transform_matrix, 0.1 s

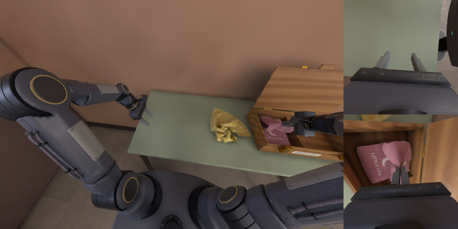R 487 -551 127, 56 1 -83, 83 1 56, 4. L 420 205 100, 1 -50 -87, -100 -1 0, 60. Base. Camera 47 11 651, 61 9 -79, 15 -99 0
right matrix: -0.009 0.830 0.558 0.487 1.000 0.006 0.007 -0.551 0.002 0.558 -0.830 0.127; gripper: 0.004
left matrix: 0.007 -1.000 0.005 0.420 -0.867 -0.009 -0.498 0.205 0.498 -0.001 -0.867 0.100; gripper: 0.060
base: 0.000 0.000 0.000

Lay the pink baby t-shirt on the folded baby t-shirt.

right matrix: -0.009 0.863 0.505 0.467 1.000 0.007 0.007 -0.552 0.003 0.505 -0.863 0.110; gripper: 0.000
left matrix: 0.008 -1.000 0.005 0.420 -0.866 -0.009 -0.499 0.205 0.499 -0.001 -0.867 0.100
